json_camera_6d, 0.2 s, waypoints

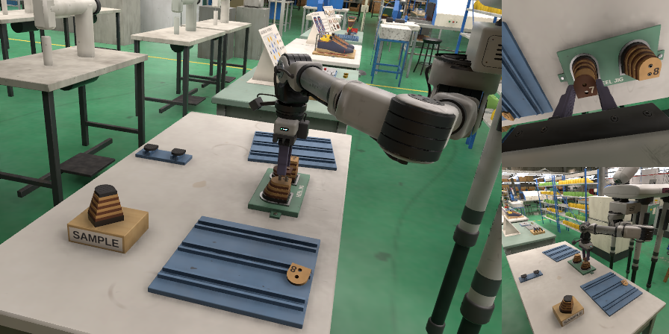R 76 -2 1035, -8 92 39, 24 -36 90, 39. Base. Camera 494, 8 -92 -39
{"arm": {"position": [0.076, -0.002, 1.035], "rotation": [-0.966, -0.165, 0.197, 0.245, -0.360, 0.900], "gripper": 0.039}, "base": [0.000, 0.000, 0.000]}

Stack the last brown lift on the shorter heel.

{"arm": {"position": [0.076, 0.003, 1.038], "rotation": [-0.966, -0.165, 0.197, 0.245, -0.362, 0.899], "gripper": 0.031}, "base": [0.000, 0.000, 0.000]}
